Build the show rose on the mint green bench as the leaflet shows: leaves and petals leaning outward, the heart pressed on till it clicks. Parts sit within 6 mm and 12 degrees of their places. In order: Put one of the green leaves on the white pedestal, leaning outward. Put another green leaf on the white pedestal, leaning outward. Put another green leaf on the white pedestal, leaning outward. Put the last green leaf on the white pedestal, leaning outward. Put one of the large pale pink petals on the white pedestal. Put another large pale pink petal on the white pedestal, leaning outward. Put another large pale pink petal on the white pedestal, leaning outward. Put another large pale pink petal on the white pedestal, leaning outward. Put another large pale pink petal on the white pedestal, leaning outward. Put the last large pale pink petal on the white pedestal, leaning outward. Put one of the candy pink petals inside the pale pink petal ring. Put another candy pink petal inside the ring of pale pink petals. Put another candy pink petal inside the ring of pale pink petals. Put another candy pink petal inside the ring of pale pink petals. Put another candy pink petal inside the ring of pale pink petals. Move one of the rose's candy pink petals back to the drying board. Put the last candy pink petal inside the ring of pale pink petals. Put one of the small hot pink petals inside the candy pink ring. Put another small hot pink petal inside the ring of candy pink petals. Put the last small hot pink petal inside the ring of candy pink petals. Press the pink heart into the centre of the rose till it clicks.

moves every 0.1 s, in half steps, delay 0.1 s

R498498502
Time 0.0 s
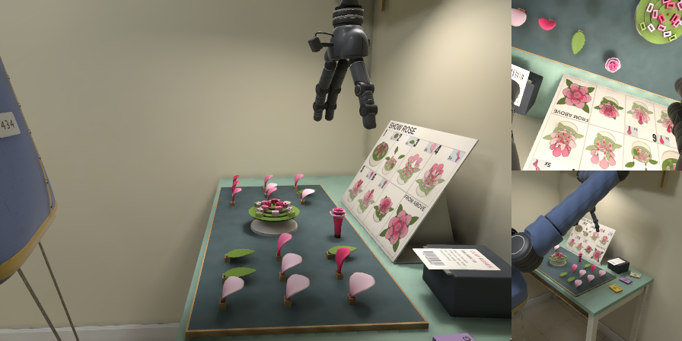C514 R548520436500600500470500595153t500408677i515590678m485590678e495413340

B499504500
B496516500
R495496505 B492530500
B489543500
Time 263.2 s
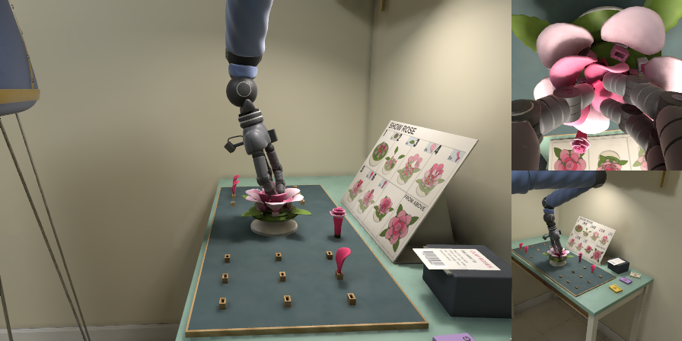C514 R511570463529595492522502597007t500486677i515515679m485514678e504427383

R498496502498496500500
hold
hold
R498498502
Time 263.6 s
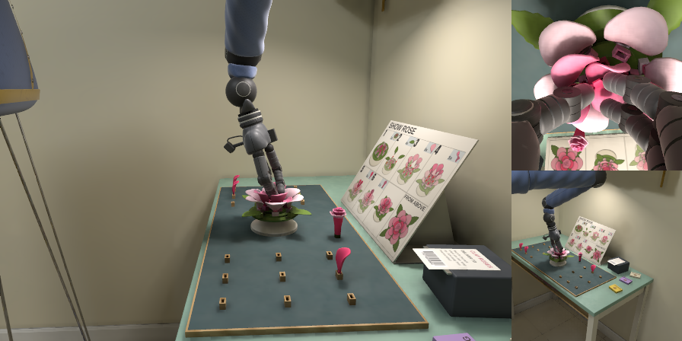C514 R511569463529595492520502598007t500486677i515515679m485514678e504427383

R498500502504500501500
hold
R496500499504500501500
hold
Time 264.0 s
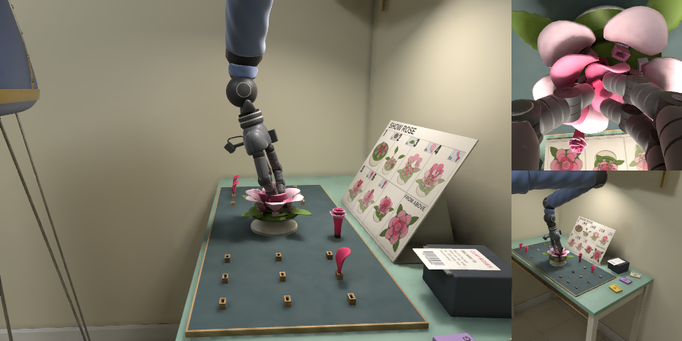C514 R512570463529596494520501598006t500486677i515515679m485514678e503428381

hold
hold
hold
R498498502
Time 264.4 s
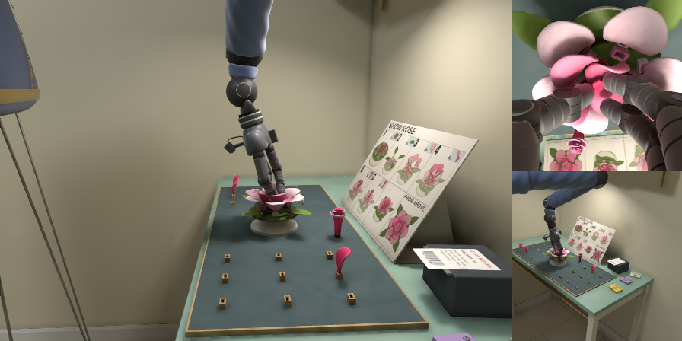C514 R512570463529596494520500598006t500486677i515515679m485514678e503428380

hold
R498498502500502502500
R498498502500504502500
R498500502499504504500e500500502
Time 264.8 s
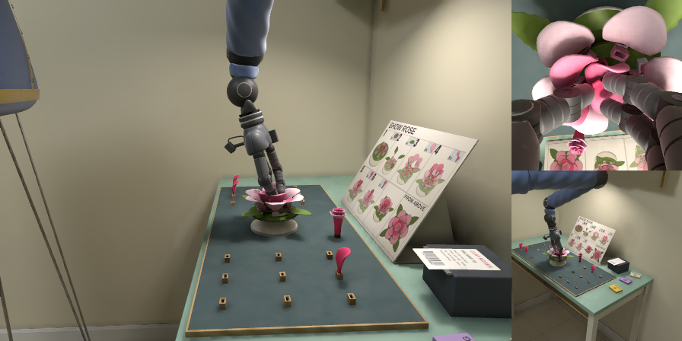C514 R512570463528596494521500598006t500486677i515515679m485514678e503428380

R498500502501506504500
R498498502501508504500
R498498502499506504500
R498500502499506504500
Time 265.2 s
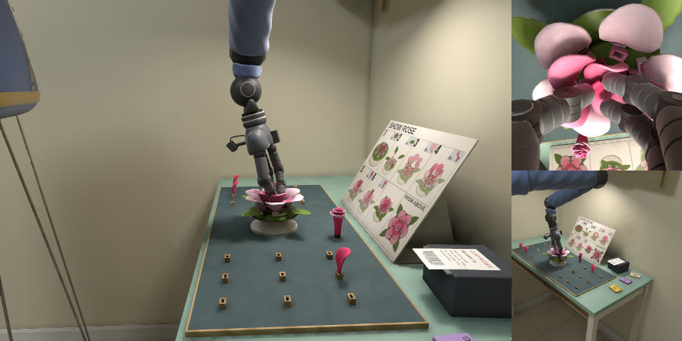C514 R512570463525597493525500597006t500486677i515515678m485514678e503428380

R498500502499506504500t500499500
R498500502499506504500
R498500502499504504500
R498500502500502502500t500498501
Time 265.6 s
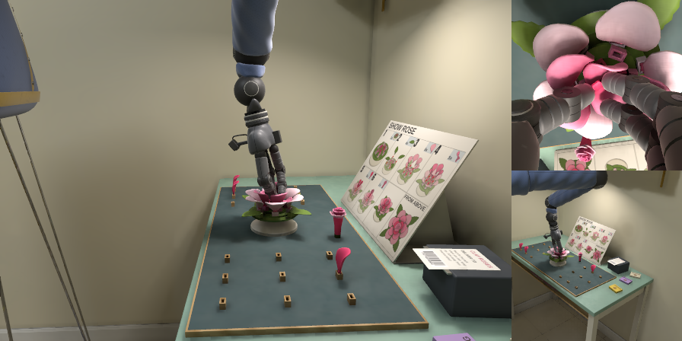C514 R512570463521597492530501596006t500486676i515514678m485514678e503428380

Rt500499501
hold
hold
hold
Rt500498500
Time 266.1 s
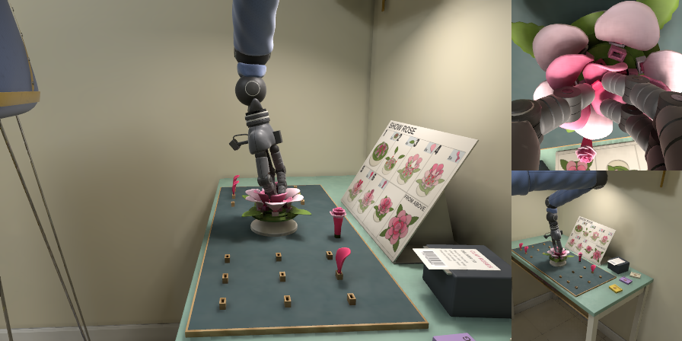C514 R512570463521597492530502595006t500486677i515514678m485514678e503429380

hold
Rt500499500
Rt500502500
hold
Rt500501500
hold
